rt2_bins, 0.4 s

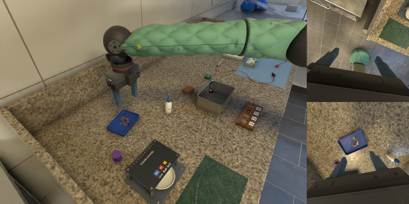R 1067 -246 132, 0 0 -100, -16 -99 0, 70. L 611 197 280, 0 0 -100, 0 -100 0, 110. Camera 735 142 519, 38 -68 -63, -87 -48 -1

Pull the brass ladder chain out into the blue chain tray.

1 128 128 128 128 128 128 93 128 128 128 128 128 128 0
